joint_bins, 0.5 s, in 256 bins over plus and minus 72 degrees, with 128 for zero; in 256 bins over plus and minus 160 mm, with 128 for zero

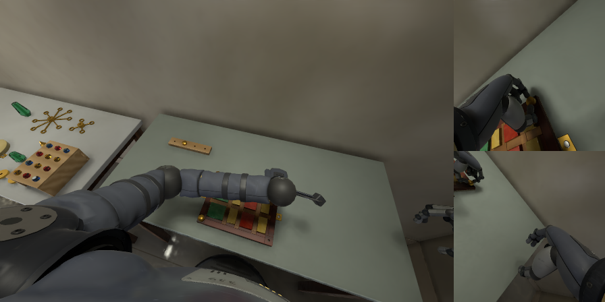R joints 74 111 -93 123 -88 35 168, 358 -443 165, 0 0 -100, 94 35 0, 54, tips 15 12 124, 24 81 126, 6 81 126, -10 40 66, -21 39 59. L joints 42 7 -80 100 6 -93 79, 441 -75 28, 0 0 -100, -100 1 0, 8, tips 17 -30 106, 18 -62 108, 7 -45 63, -10 -43 56, -22 -42 50. Torso joints 781. Base. Camera 121 21 635, 58 17 -80, 28 -96 0

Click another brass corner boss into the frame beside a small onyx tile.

128 128 128 128 128 128 128 143 128 128 128 128 128 128 128 128 128 128 128 128 128 128 128 128 128 128 128 128 129 128 0 128 128 128 128 128 128 128 128 128 128 128 128 128 128 128 128 128 128 128
